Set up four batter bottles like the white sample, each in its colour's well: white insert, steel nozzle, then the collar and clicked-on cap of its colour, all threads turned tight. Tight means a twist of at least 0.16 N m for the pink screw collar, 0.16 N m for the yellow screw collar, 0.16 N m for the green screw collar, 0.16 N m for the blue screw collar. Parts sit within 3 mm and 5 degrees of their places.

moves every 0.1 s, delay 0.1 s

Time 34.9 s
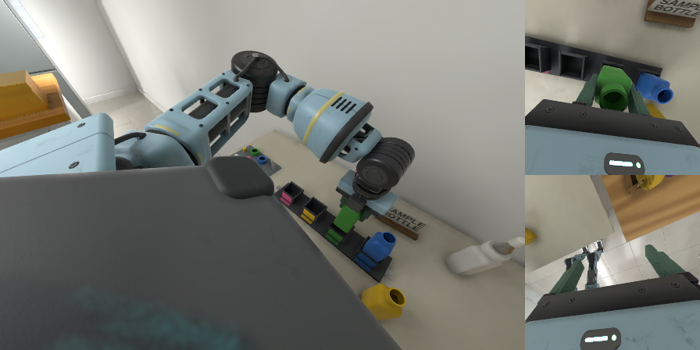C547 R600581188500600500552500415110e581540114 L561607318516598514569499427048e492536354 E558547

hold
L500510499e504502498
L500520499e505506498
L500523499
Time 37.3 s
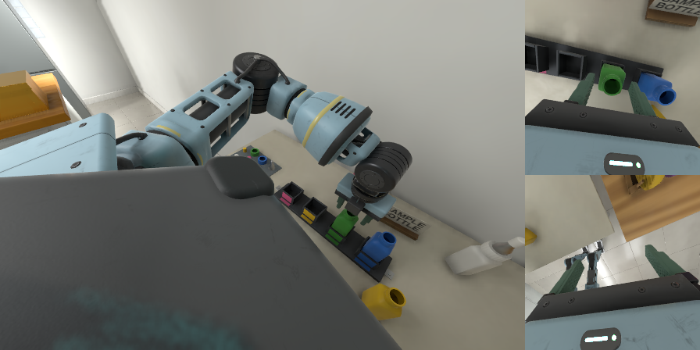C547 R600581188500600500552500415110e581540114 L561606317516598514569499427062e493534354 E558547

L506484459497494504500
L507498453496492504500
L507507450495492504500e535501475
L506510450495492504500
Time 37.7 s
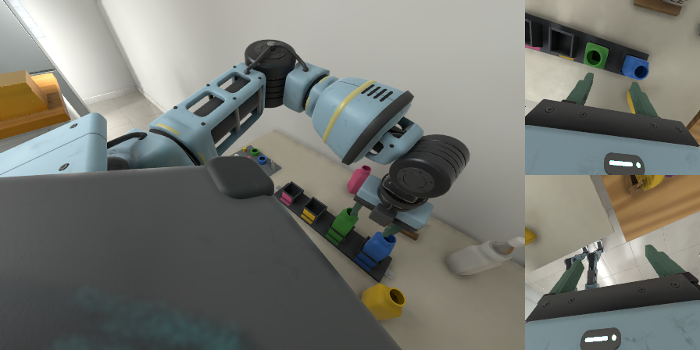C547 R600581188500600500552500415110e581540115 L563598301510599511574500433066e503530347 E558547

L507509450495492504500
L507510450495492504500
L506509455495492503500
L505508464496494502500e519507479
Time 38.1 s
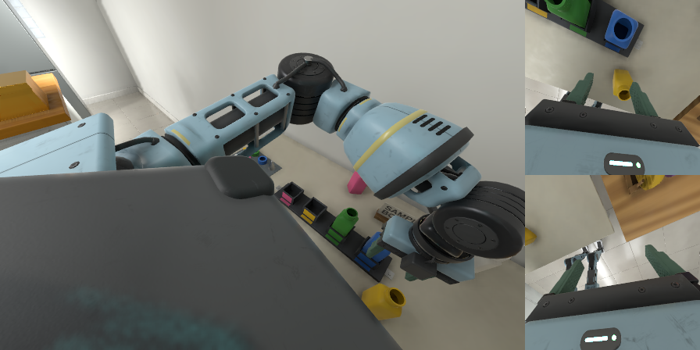C547 R600581188500600500552500415110e582540115 L566602279502600504582500443066e518534335 E558547

L503505476497496501500e511503487
L501502490
hold
hold
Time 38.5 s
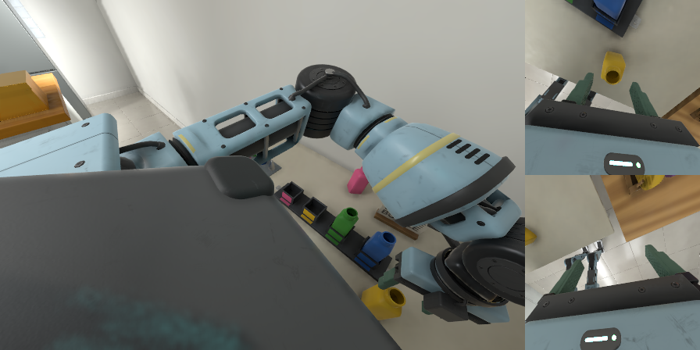C547 R600581188500600500552500415110e581540115 L567604268500600500586500449066e523535329 E558547

hold
hold
L501513500
L501526500
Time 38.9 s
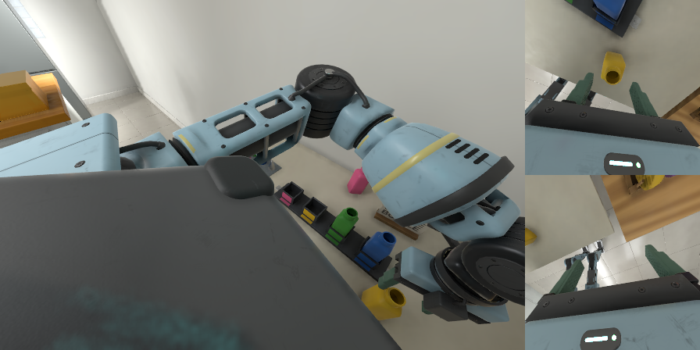C547 R600581188500600500552500415110e581540115 L568605268500600500586500448066e523535329 E558547

L500534500
L500535500
L500531500e502515497
L500523500e502510497
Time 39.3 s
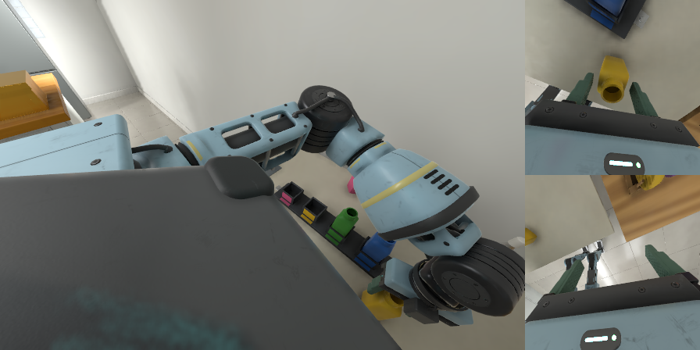C547 R600581188500600500552500415110e581540114 L568620268500600500586500449066e524544328 E558547

L500512500
hold
hold
hold
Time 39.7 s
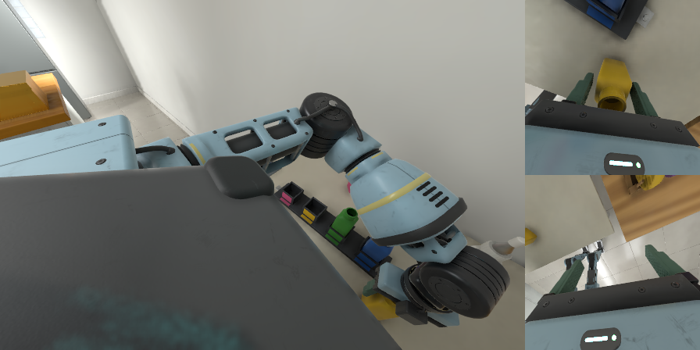C547 R600581188500600500552500415110e581540114 L568624268500600500586500449066e525547327 E558547

L500500500500500500478
hold
hold
hold
L500498500
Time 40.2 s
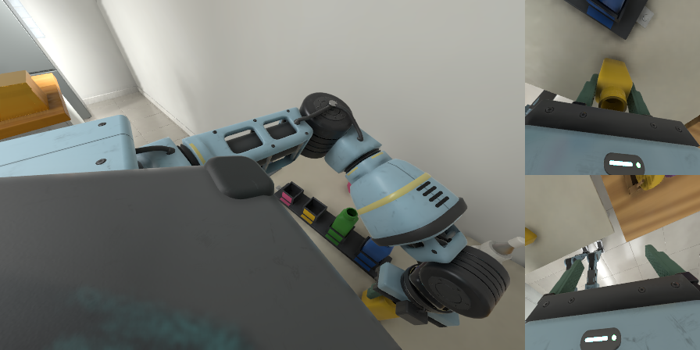C547 R600581188500600500552500415110e581540114 L568624268500600500586500449048e525547327 E558547

L499484501
L499467504500500500495
L497457510
L493456518500501500500e485473516
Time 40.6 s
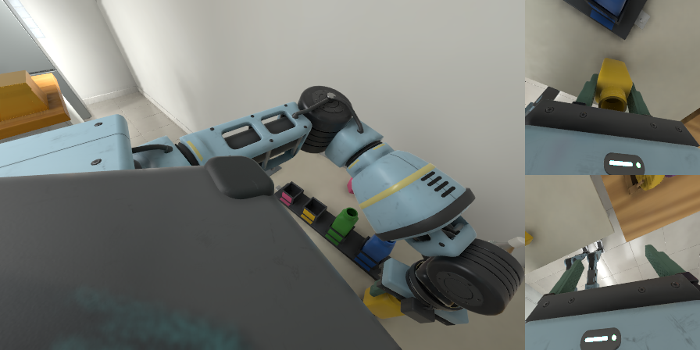C547 R600581188500600500552500415110e581540114 L567617269501600500586500449048e524543329 E558547

L490460528500503500500e479474521
L488467535500504501500
L485474540500504501500
L484477543500505500500
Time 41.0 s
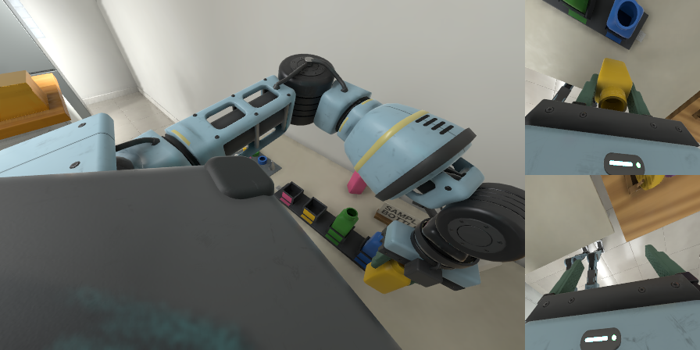C547 R600581188500600500552500415110e581540114 L563598282500600500583500445048e511531341 E558547

L484480545500505500500
L484480545500504501500e463490523
L484480544500504501500
L484481544501505501500
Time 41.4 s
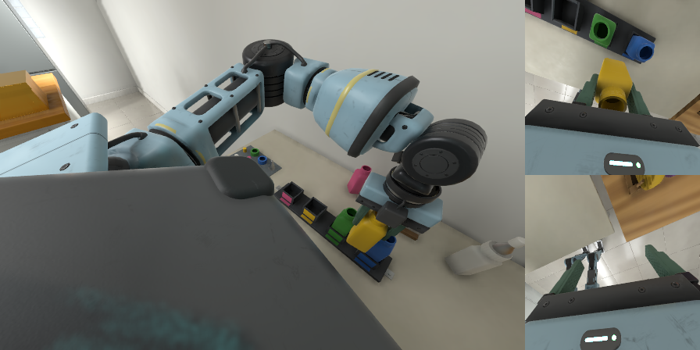C547 R600581188500600500552500415110e581540114 L556590299501600500580499440048e499529350 E558547

L483486545501505500500
L483494546500504500500
L484510543500504500500e468507512
L486526537500505500500
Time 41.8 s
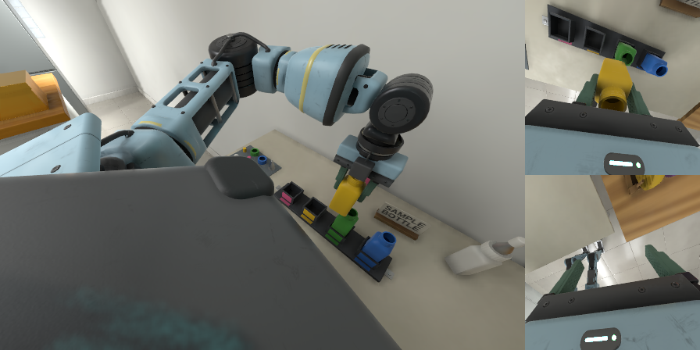C547 R600581188500600500552500415110e581540114 L549584319501600500575499434048e482529358 E558547

L489538528500505500500
L492544520500504500500
L495539514501503500500
L496529510501503500500
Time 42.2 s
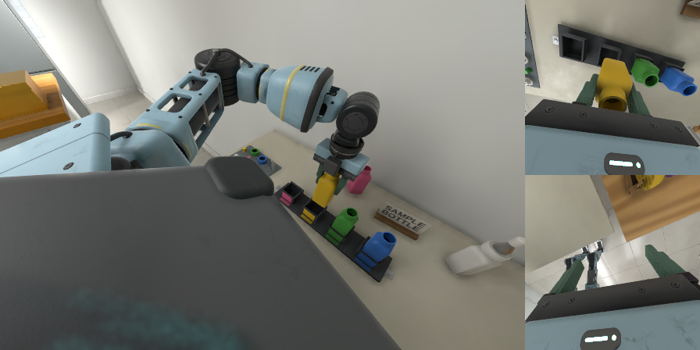C547 R600581188500600500552500415110e581540114 L544599332500600499570499429048e473536361 E558547

L498516505
hold
L500500500
hold
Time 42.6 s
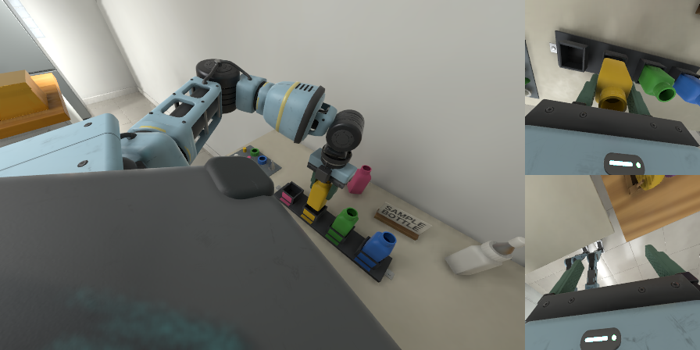C547 R600581188500600500552500415110e581540114 L543607335500600500569500427048e472540362 E558547

L500501500
L500510499
L500519499e504504499
L500522499
L500521499
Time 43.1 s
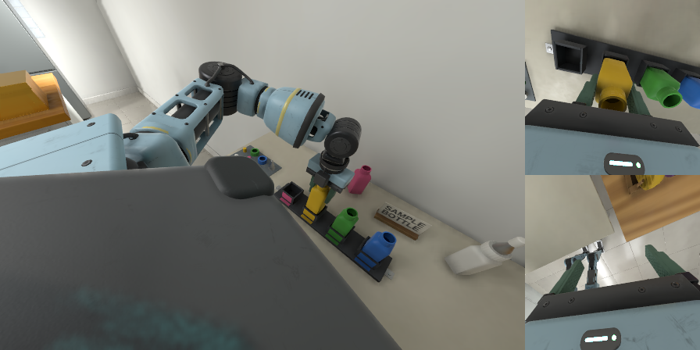C547 R600581188500600500552500415110e582541115 L543613335500600500569500427048e473542362 E558547

L499521500
L500517500
L500510500
hold
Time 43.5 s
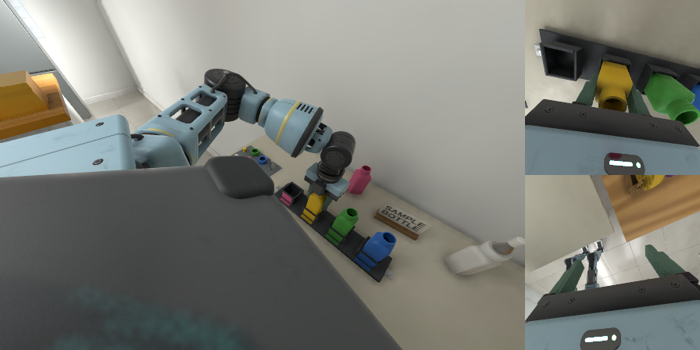C547 R600581188500600500552500415110e581540114 L543621335500600500569500427048e474546362 E558547

L500500500
hold
L500500500500500500514
hold
hold
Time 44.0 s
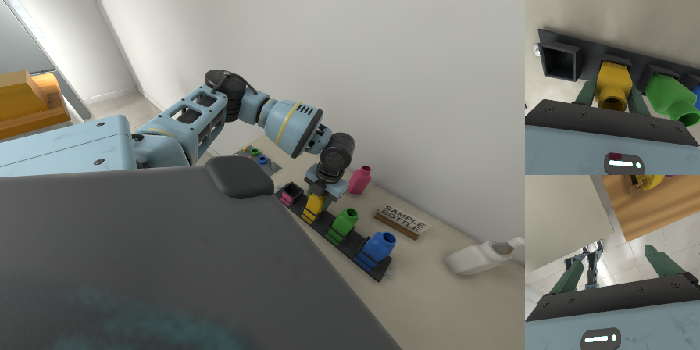C547 R600581188500600500552500415110e581540114 L543621335500600500569500427056e474546362 E558547

hold
L500497500500499500500
L501483501502495498500
L504467503504491496504
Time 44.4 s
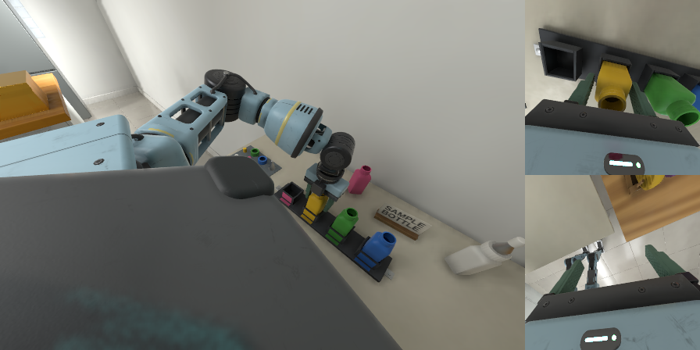C547 R600581188500600500552500415110e581540114 L543620335501600501570500428062e474546362 E558547

L511458507505488495500e498480500
L520457513506486495500e508478497
L530465519507486495500
L539475525508486495500
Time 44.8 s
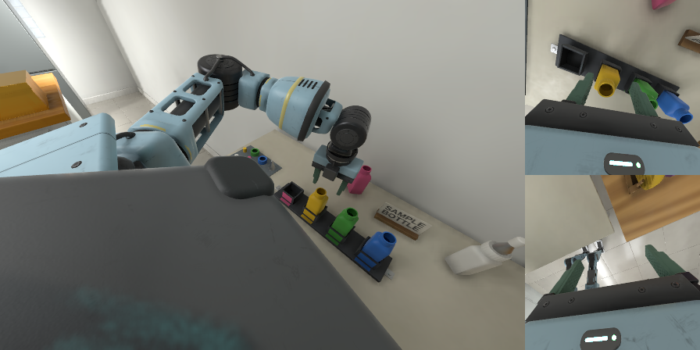C547 R600581188500600500552500415110e582540115 L552601340508599511583499445066e476537361 E558547

L543486528508486496500
L544493529508486496500
L544502529508486497500e537500485
L544509528509486497500e539504482
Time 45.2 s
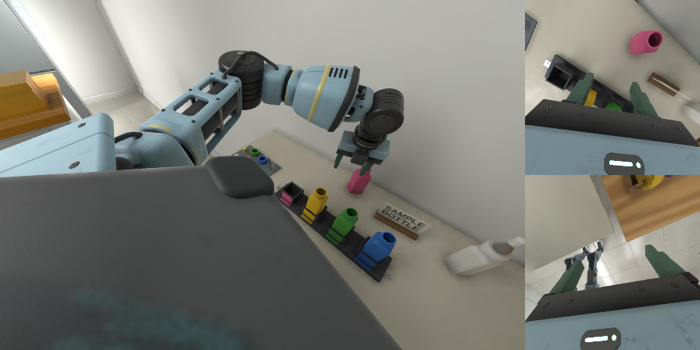C547 R600581188500600500552500415110e581540114 L568597351510597523592500462066e486536357 E558547

L543514528509487497500e541508479
L541515528509487497500e542511475
L535512524508489498500
L526510518506492499500
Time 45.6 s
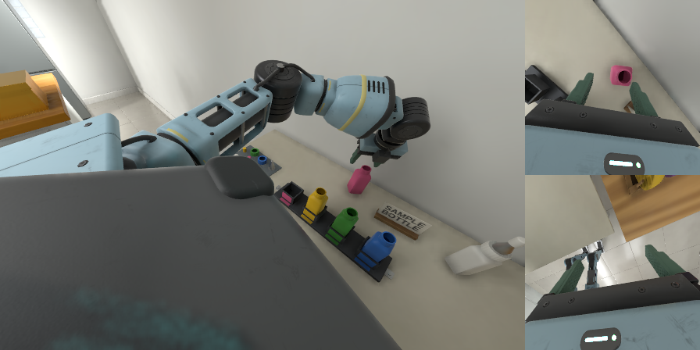C547 R600581188500600500552500415110e581541114 L586602363507593536598500481066e504538348 E558547

L513507509504495499500
L504502503
hold
hold
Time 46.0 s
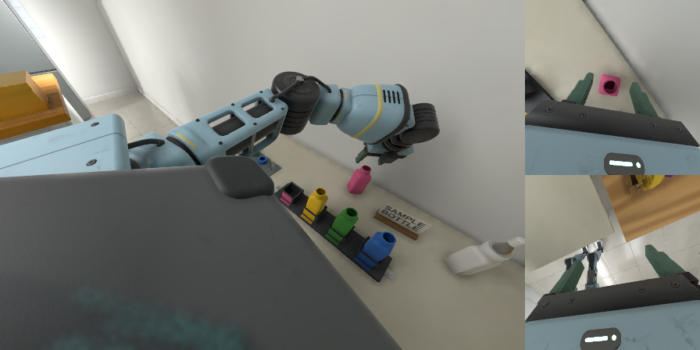C547 R600581188500600500552500415110e581540115 L591604367505591541599500488066e513542341 E558547

hold
hold
L500501500
L501501501
hold
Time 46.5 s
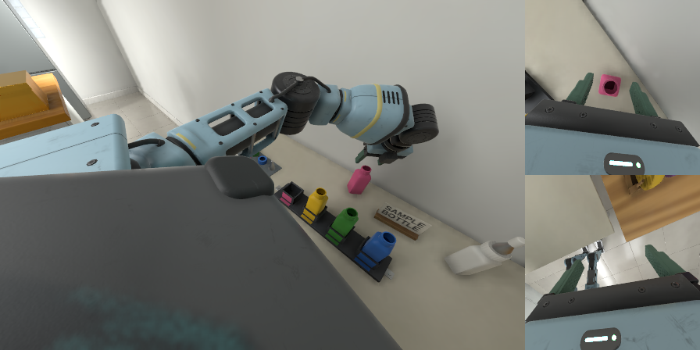C547 R600581188500600500552500415110e581540114 L591604367505591541599500488066e512542342 E558547

hold
hold
L499513500
L499526499
L500534499
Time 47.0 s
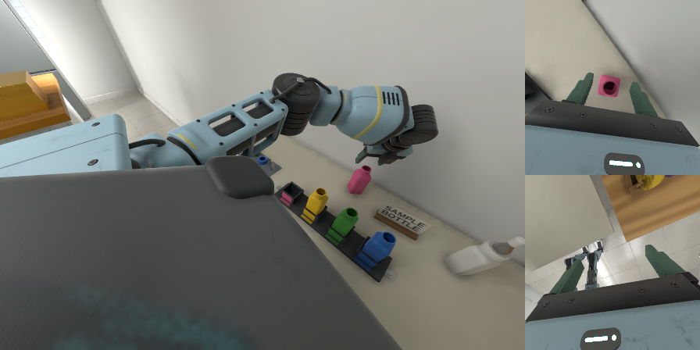C547 R600581188500600500552500415110e582540115 L592606367506591541599499488066e513543341 E558547

L501534500
L500531499
L499523499
L500512500500500500500e502503498
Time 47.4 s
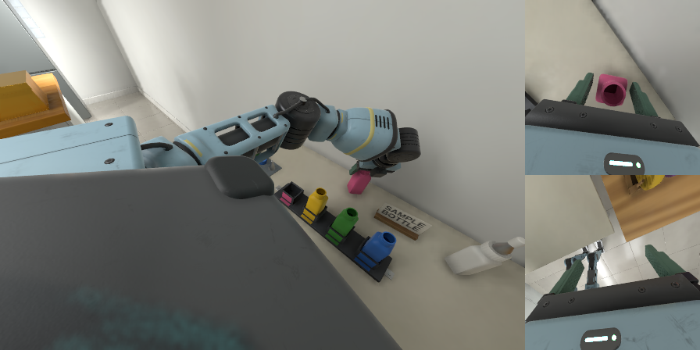C547 R600581188500600500552500415110e581540114 L591622366505591541599500488066e514553339 E558547

hold
hold
hold
hold
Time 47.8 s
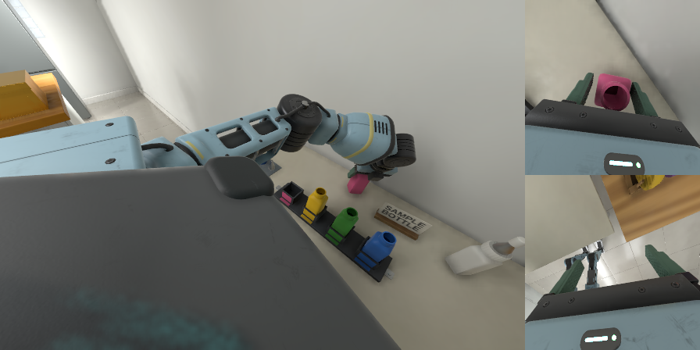C547 R600581188500600500552500415110e581540114 L591623366505591541599500488066e515552339 E558547

hold
L500500500500500500478
hold
hold
hold
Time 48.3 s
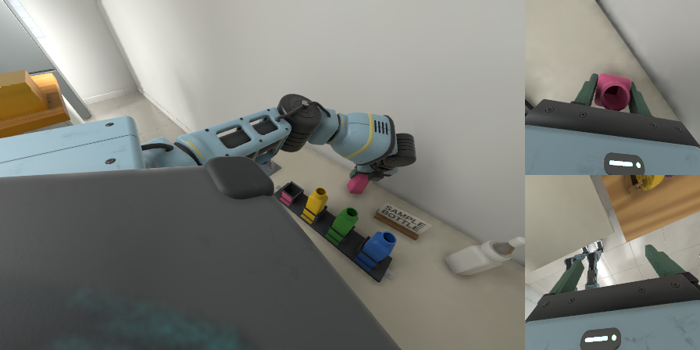C547 R600581188500600500552500415110e581540114 L591623366505591541599500488048e515552339 E558547

hold
hold
L495493499500501500495
L487482498500504500500
L476477497500507500500
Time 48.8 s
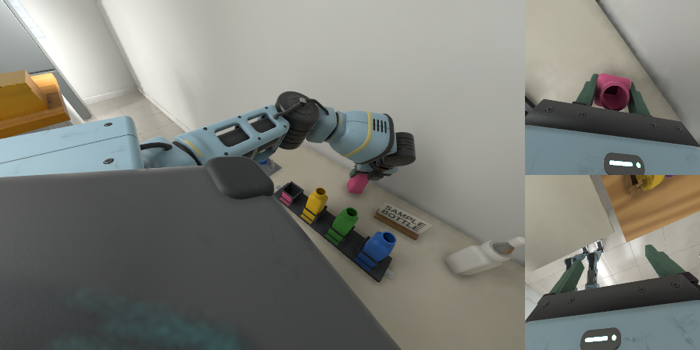C547 R600581188500600500552500415110e581540114 L590621366506591541599500486048e513551340 E558547

L464481495499511500500
L457486493499513500500
L454487492499514501500e451483526
L454488492500515501500
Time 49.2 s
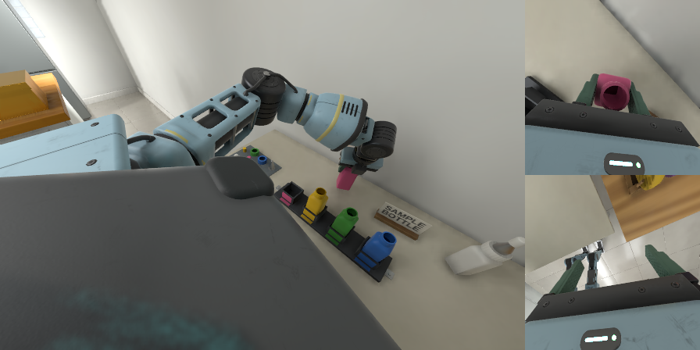C547 R600581188500600500552500415110e581540114 L574613363513591539595499470048e497543353 E558547

L453488492500515500500
L451490492499515501500
L451491492499515501500
L451494491500515501500
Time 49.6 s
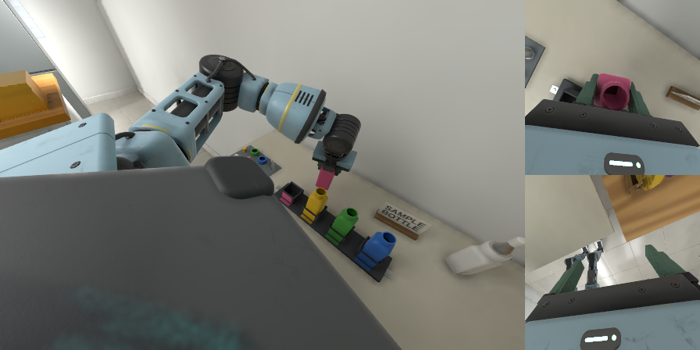C547 R600581188500600500552500415110e581540114 L553608360522591535586499449048e473539361 E558547

L451496491500515501500
L455497492499514500500
L463499493499512500500
L474500495500508500500
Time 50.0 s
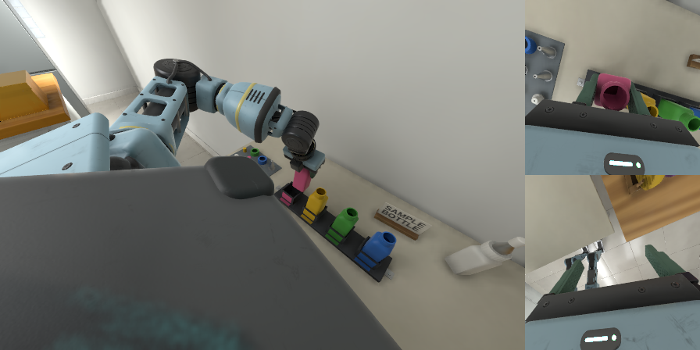C547 R600581188500600500552500415110e582540114 L531606356529591529571499430048e443541362 E558547

L488501498500504501500
L497501500500501501500
hold
hold
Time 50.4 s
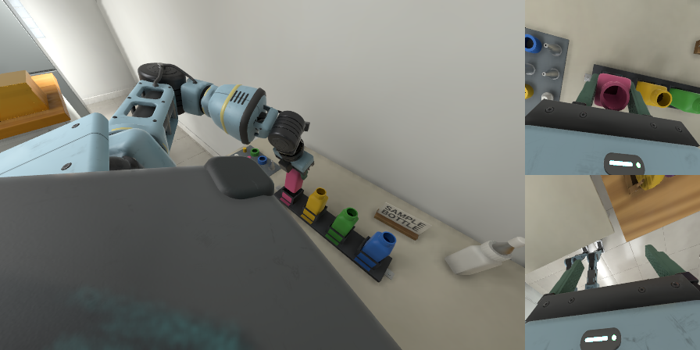C547 R600581188500600500552500415110e581540114 L528607356530591528569500427048e439542362 E558547

hold
hold
L500499500
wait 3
L500510500e504500500
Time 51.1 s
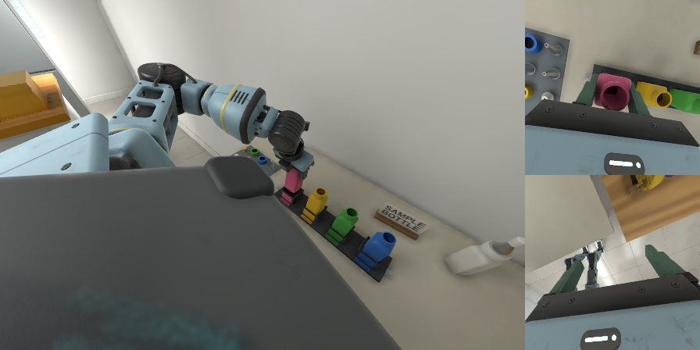C547 R600581188500600500552500415110e581540114 L528606356530591528569500427048e439542362 E558547

L501521500e506502501
L501524499e505504502
L500523499e504505502
L500519500e504505501
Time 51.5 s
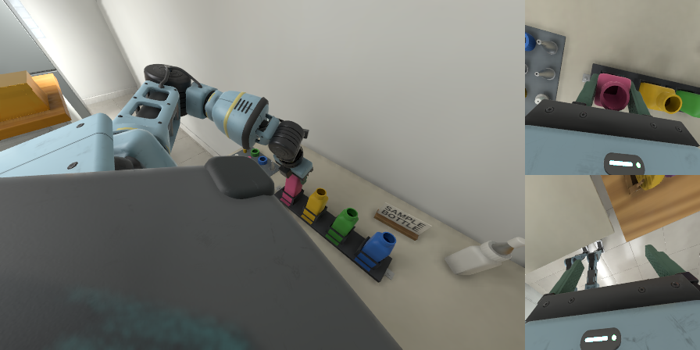C547 R600581188500600500552500415110e581540114 L528614355529591528569500428048e441543362 E558546

L499517500e505505500
L499511500e503503500
Le502501500
L500500499
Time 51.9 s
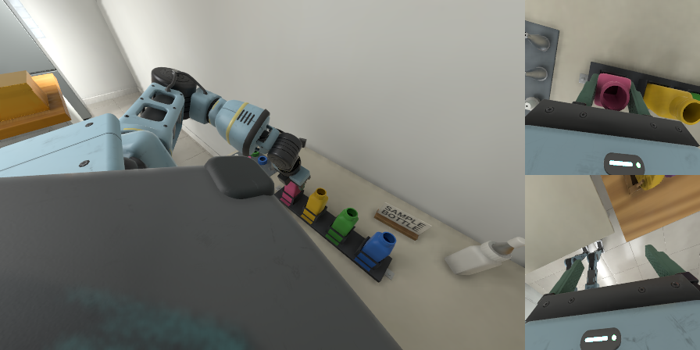C547 R600581188500600500552500415110e581540114 L528621356530591528569500428048e443545363 E558546

hold
L500500500500500500514
hold
hold
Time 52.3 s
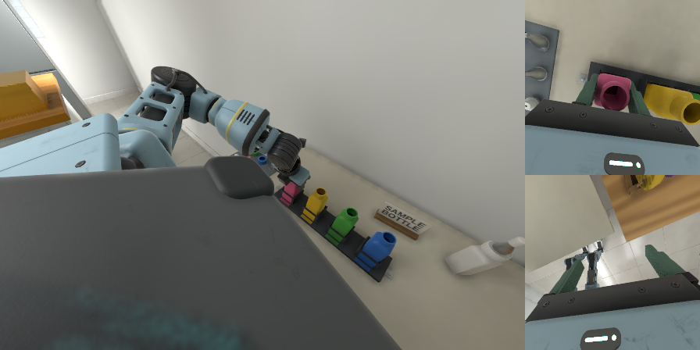C547 R600581188500600500552500415110e581540114 L528621355530591528569500428061e443545363 E558547

hold
L500497500499500500500
L499482500498495502500
L499464500496490504500
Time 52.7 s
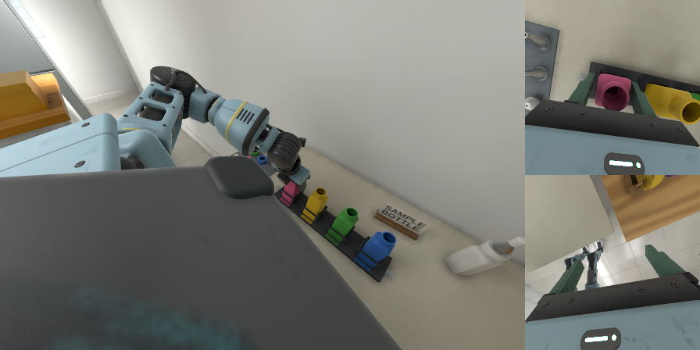C547 R600581188500600500552500415110e581540114 L528618355528592528571500430062e443544362 E558547

L499452500494487505500
L495452501494486505470
L480470506493485505500
L465493512493485505500
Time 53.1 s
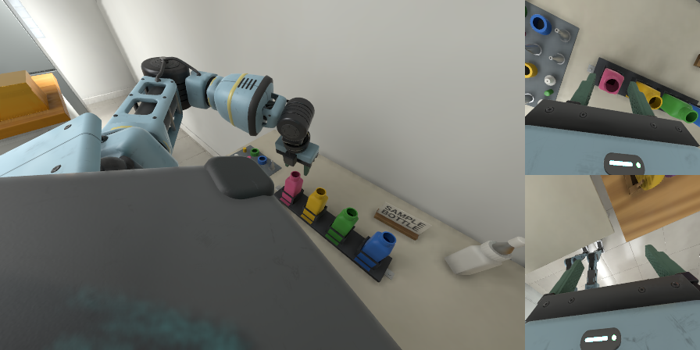C547 R600581188500600500552500415110e581540115 L526600356518595524582499443051e443539362 E558547

L456513515493485505500
L454525515492485504500
L454530515492485504500
L455530515492485503500
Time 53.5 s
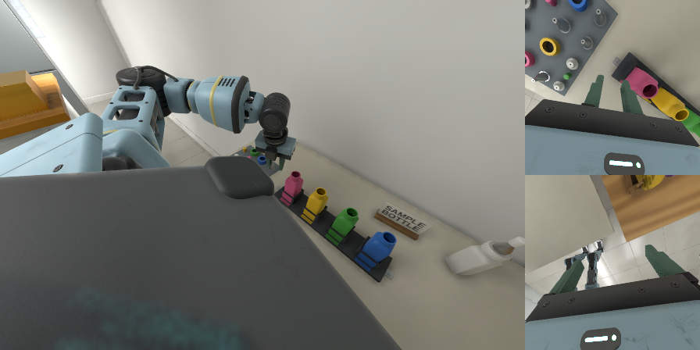C547 R600581188500600500552500415110e581540114 L507607362507599515593499464032e429543359 E558547

L455530515492485502500
L456529515492485502500
L463524512493488502500
L472518509495491501500
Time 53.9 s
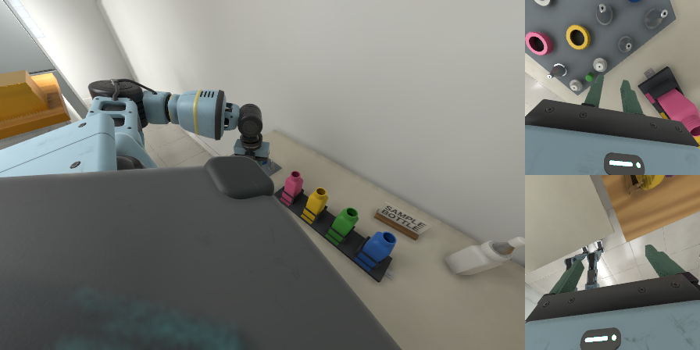C547 R600581188500600500552500415110e581540114 L488620369501600504599499486032e415548353 E558547

L485510505498495501500e491504493
Le497503498
L501500500500500500500
hold
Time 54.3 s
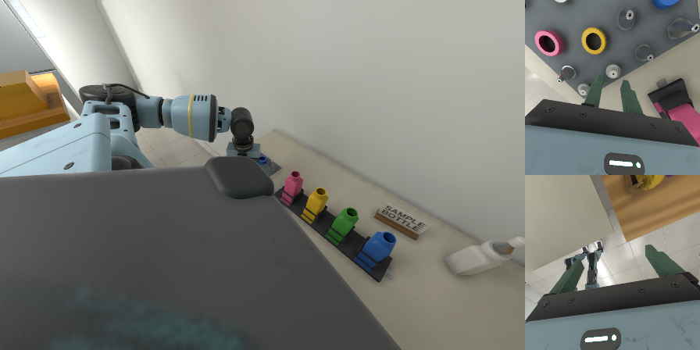C547 R600581188500600500552500415110e581540114 L482623370500600500600500492032e410549350 E558547

L500502500
L500513500
L500525500
L500527501
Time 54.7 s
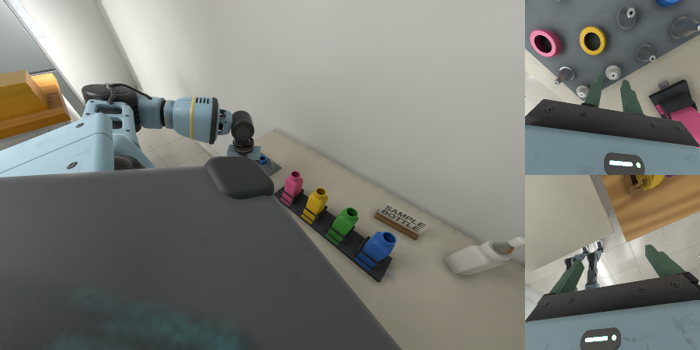C547 R600581188500600500552500415110e581540115 L482627370500600500600500492032e411549350 E558547

L501523500
L501513500
L500504500
hold
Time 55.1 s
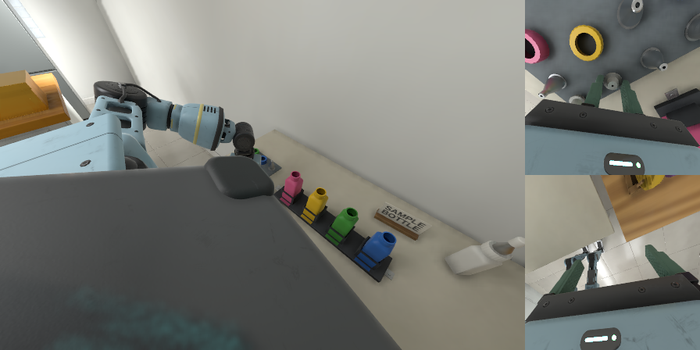C547 R600581188500600500552500415110e581540114 L482635371500600500600500492032e415549352 E558547

hold
L500500500500500500482
hold
hold
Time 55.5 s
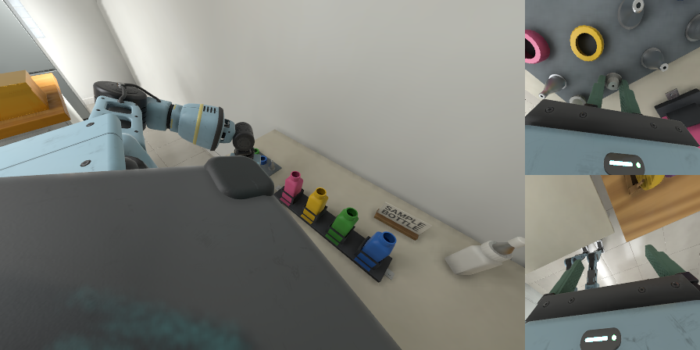C547 R600581188500600500552500415110e581540114 L482635371500600500600500492020e414549352 E558547

hold
L501497499
L507485495500498500493
L514472490500496500504
L523468483500494500500
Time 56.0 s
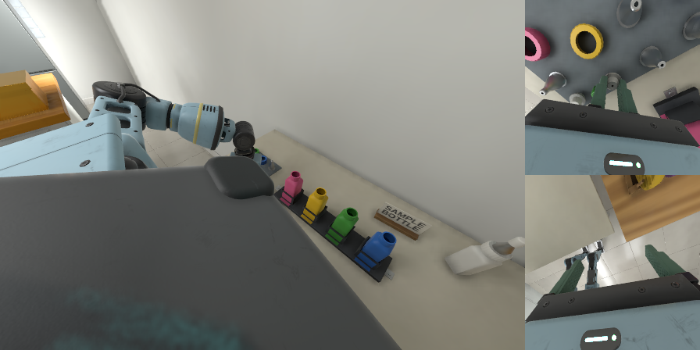C547 R600581188500600500552500415110e581540114 L484631369500600500600500494019e414548352 E558547

L531469477500493500500
L535470474500492500500
L536470474500491500500
L535470474500491500500
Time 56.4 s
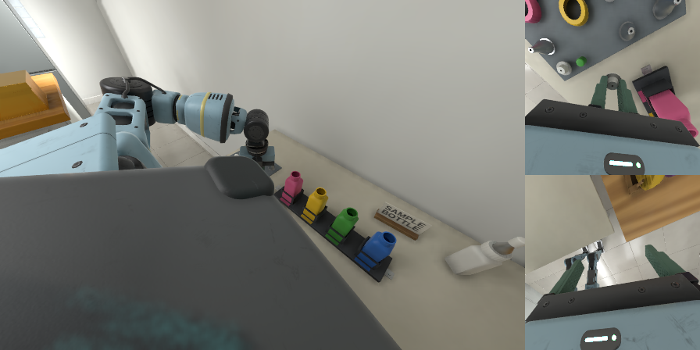C547 R600581188500600500552500415110e581540114 L496619360500600501600500503019e421547356 E558547

L535470473500491500500e535484513
L536472473500491500500
L537474473500491500500
L538479471499492500500
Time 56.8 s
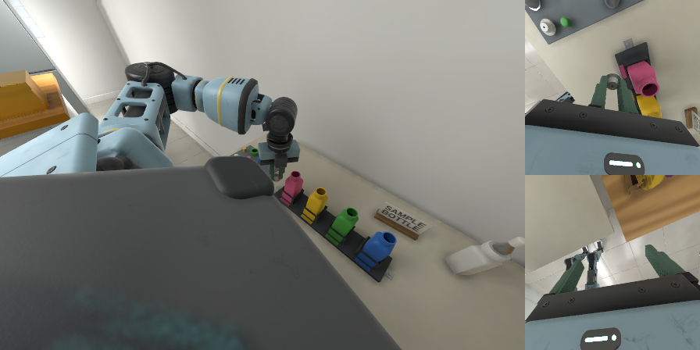C547 R600581188500600500552500415110e581540114 L511605349500600501599500517019e436540361 E558547

L540483470499492499500
L541489469500491499500
L542494469500491500500e554487497
L542498468500491500500e554486493
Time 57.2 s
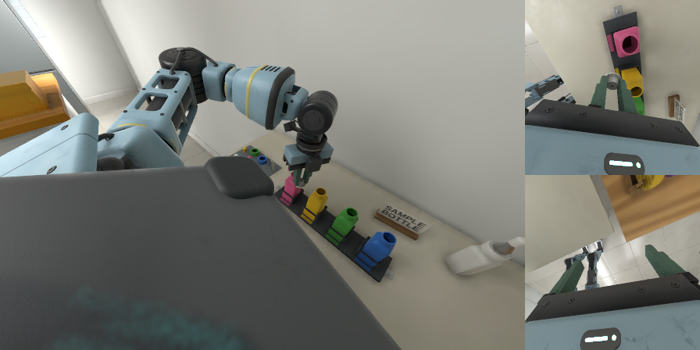C547 R600581188500600500552500415110e581540114 L528598335500600501596500530019e457534363 E558547

L542500468500491499500
L542500468500492499500
L542499468500492499500
L542500468500491500500e548497480
